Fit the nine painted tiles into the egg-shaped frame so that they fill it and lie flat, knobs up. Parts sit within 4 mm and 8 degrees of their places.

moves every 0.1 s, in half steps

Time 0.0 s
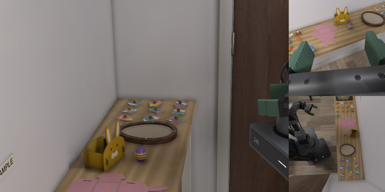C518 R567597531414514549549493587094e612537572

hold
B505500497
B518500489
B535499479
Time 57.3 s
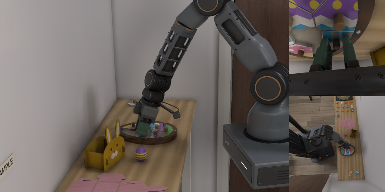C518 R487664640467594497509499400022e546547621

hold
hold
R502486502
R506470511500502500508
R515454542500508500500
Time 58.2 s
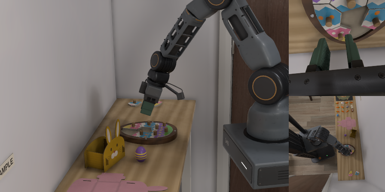C518 R493652663466594501494499400030e555543626

R523488626500522502500
R521494626500522500500
R521498624500522500500
R521502624502522502500
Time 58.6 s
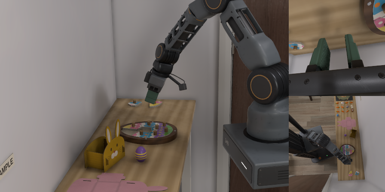C518 R498651689466594506479499402030e556548637

R521504626502522502500
R519510627502522502500
R518516623500522502500
R515524616500520502500
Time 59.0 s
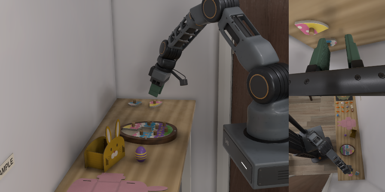C518 R502654716467593512464499407030e556558649

R512530604502518502500
R505532569502512502500
R499530535
R496518511502502500500
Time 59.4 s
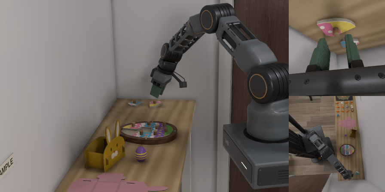C518 R503660728467593515457499410030e555569658

hold
hold
hold
hold
hold
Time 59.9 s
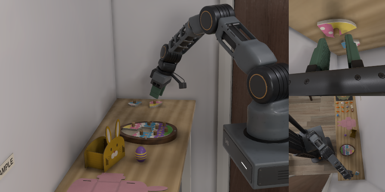C518 R503660728467593516457500410030e555569658

R494512501
R491524504
R489532504
R489530504500500502470
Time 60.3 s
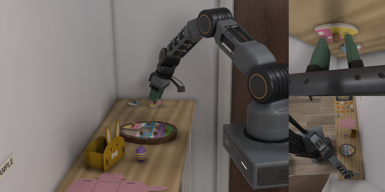C518 R501665729467593515457500410030e554572660

R493520504
R497510503500500500500
hold
hold
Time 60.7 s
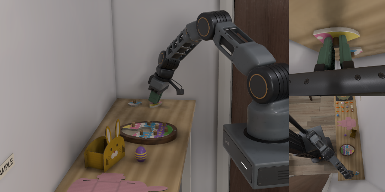C518 R500667730467593515457500410012e553575661

hold
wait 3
R499486496500502500500
R498468490500506500500
R491454469500522500500
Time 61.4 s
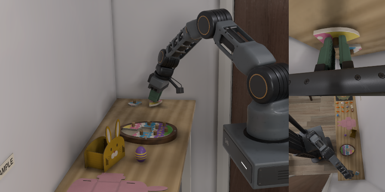C518 R500664729467593516455500411011e553572659

R484450446500538500500
R479456431500546500500
R479468431498546500500
R480480435498546500500
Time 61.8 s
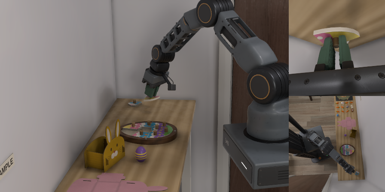C518 R496655716473593525431500428011e552560649

R482484436498544500500
R482486436500544500500
R483488438500544500500
R482492436500546500500
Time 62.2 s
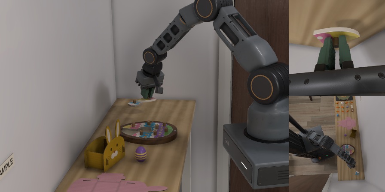C518 R493652703483593532412500453011e549555640

R481492430498548500500
R479494423498552500500
R478494415500558500500
R475498405500566500500
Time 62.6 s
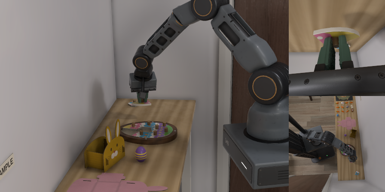C518 R489651688496593537401500488011e545552631

R473502395498572500500
R469508386498576500500
R468514382500580500500
R471526385500576500500
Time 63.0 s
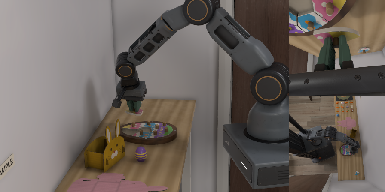C518 R482652665515593534408500540011e537555622

R474536399498568500500
R484540434498544500500
R492536471498520500500
R499522494
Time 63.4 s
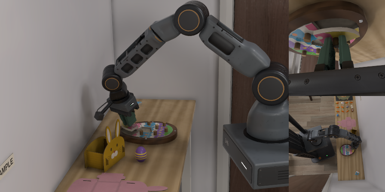C518 R479659650526593527427501568011e530561618

R500508500500502500500
hold
hold
R500500500
R498504500
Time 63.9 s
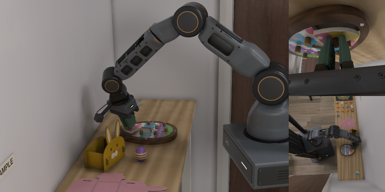C518 R479660650526593527427501569011e529562618

R498508500
R500512500
R500512500
R498510500
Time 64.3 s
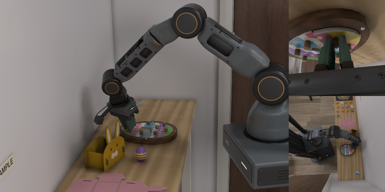C518 R479663650526593527427501569011e528563618

R498508500
R498506498
hold
hold
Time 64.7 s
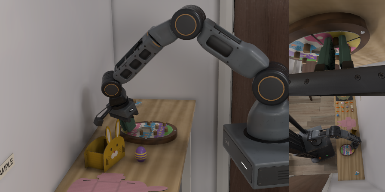C518 R478664650526593527427501569011e528564618

hold
R500500500500500500511
hold
hold
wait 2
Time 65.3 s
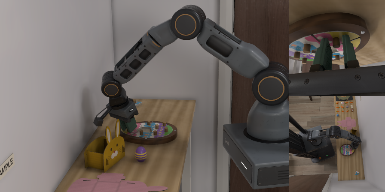C518 R478664650526593527427501569022e528564618

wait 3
R498486502500496500508
R498468509500490500500
R498454539500468500500
R500450576500444500500
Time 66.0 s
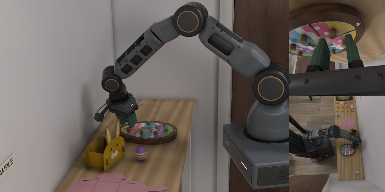C518 R478658653523593529420501561030e530561618

R503460602500426500500
R504470612500418502500
R503482610500418502500
R504488605502422500500
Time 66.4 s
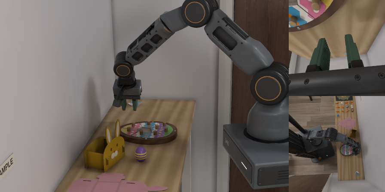C518 R478652675503593536400500509030e538556626

R507494597502428500500
R505496589502434500500
R505498581502440500500
R503500573500444500500
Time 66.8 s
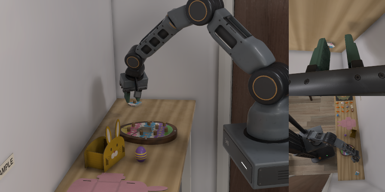C518 R480651694486593534407500462030e542557635

R505502569500446500500
R504504567500448500500
R504504567502450500500
R504506567502448500500
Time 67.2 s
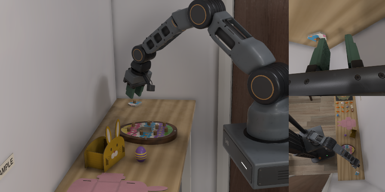C518 R480651706476593527425500434030e544562644

R505510572500444500500
R506514576500440500500
R506522583502436500500
R505528579502438500500
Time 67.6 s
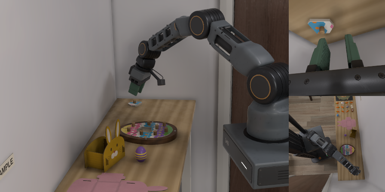C518 R481654724466593513462499407030e546575656

R502530555500458500500
R500528529500478500500
R498516511502492502500
hold
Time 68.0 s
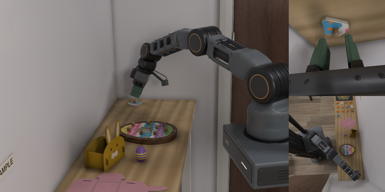C518 R481660731464593506482499402030e546589662

hold
R500498498500500500500
R498500498
R494512501
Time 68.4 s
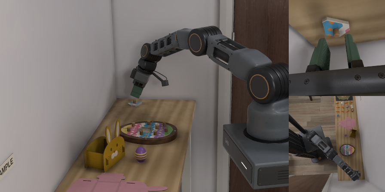C518 R481660732464593506482499402030e546589662

R490524502
R488530503
R488528501500500500470
R492520500
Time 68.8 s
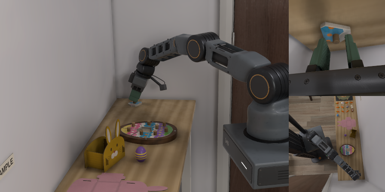C518 R479665732464593506482499402030e544595663

R496510501
hold
R500500500
hold
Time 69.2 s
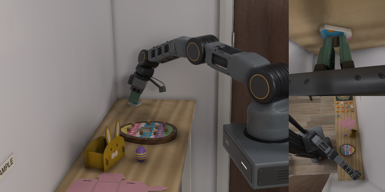C518 R479667732464593506482499402012e544597663

hold
hold
hold
R502486498
R502470491500504500500
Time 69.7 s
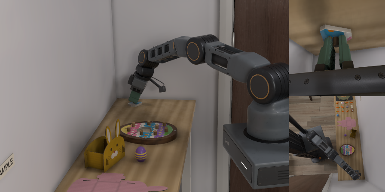C518 R479666732464593506482499402011e544596663

R504452471500514500500
R506448443500524498500
R512450414500536498500
R516460394500544500500
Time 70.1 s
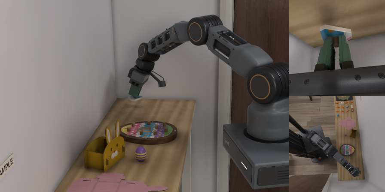C518 R480656721466593512466500406011e545574655

R518472384500548500500
R518480384500550498500
R518488392498546498500
R515492401498542500500
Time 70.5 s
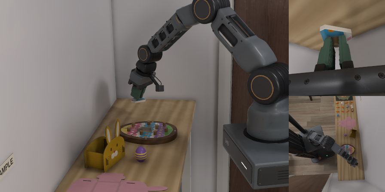C518 R484651698472593524436500423011e548555639

R515498409498538500500
R514500413500536500500
R512502415500536500500
R512504415498536500500
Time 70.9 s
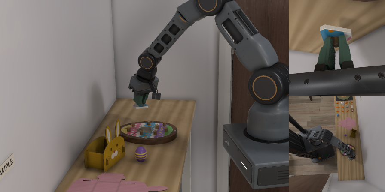C518 R487651679479593531418500442011e549548628

R514508413498538498500
R516514411498540498500
R515524409500540500500
R514534413500538500500
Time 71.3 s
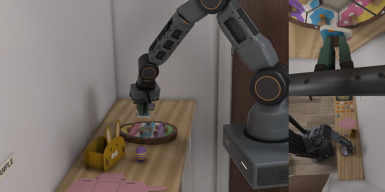C518 R490653661488593535406501466011e548545619

R510536441500526500500
R506534472498514500500
R503524493
hold
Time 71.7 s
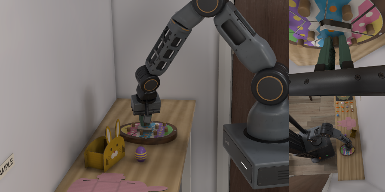C518 R491660653493593536402501478011e544547617

R500500500
hold
hold
R500502500
R498504500
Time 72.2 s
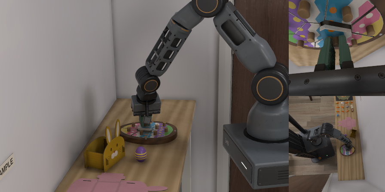C518 R492660653492593536402500479011e544547617

R498508500
R500512498
R500512500
R500510500
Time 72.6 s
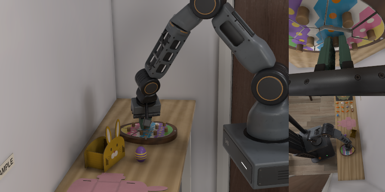C518 R491663653493593536402500478011e542548617

R500508500
hold
R500502500
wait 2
R500500500500500500511
hold
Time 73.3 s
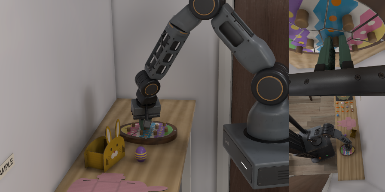C518 R491664653492593536402500478011e542549617

hold
hold
hold
hold
R501488496
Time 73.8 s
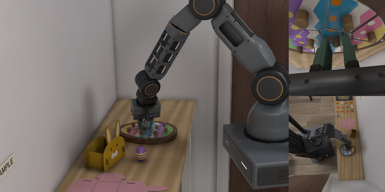C518 R491664653492593536402500478022e542549617

R503470487500500500540
R507446466500500500540
R511430445500500500540
R515422425500500500540
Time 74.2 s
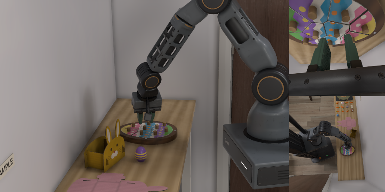C518 R493654646492593536402500479033e549543612

R519426416500500500540
R520432412500500500540
R519442416500500500540
R515458435498500500534
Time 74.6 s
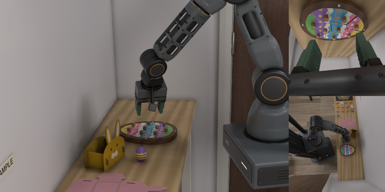C518 R496639629492593537402500478069e562536603

R510476459
R504490481
hold
hold
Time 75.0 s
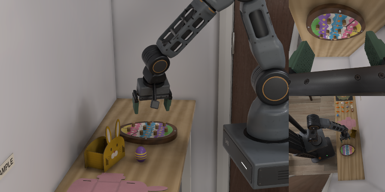C518 R498636623491593536402500478094e566534601

hold
hold
hold
hold
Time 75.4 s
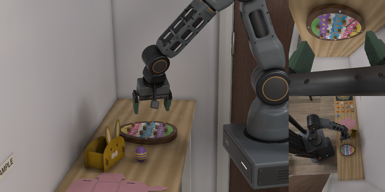C518 R498636623492593536402500478094e565534602

hold
hold
hold
hold
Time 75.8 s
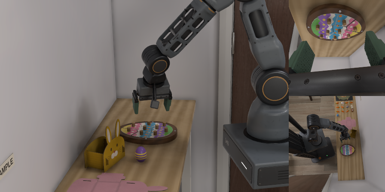C518 R498636623492593536402500478094e565534602

done
